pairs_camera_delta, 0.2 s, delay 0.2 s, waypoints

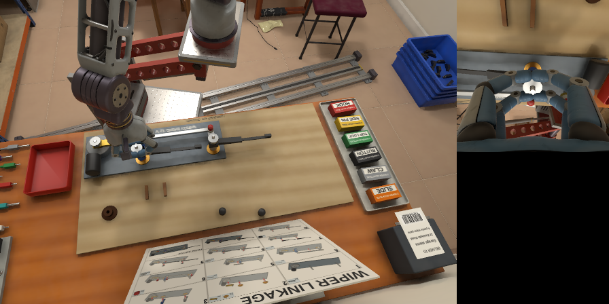R -250 -5 700, -5 45 89, -96 21 -17, 0, tips 19 -7 129, 18 6 130, -18 6 129, -18 -6 130. Base. Camera 1508, 5 -45 -89

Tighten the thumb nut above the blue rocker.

position x=+1 y=+0 z=-1 rotation rx=-2.8 ry=+24.1 rz=+47.2 thumb thumb_x=+0 thumb_y=+3 thumb_z=-2 index index_x=+0 index_y=-7 index_z=-5 middle middle_x=+0 middle_y=-8 middle_z=-4 ring ring_x=+0 ring_y=+8 ring_z=-4 | base forward=+0 left=+0 turn_left=+0.1
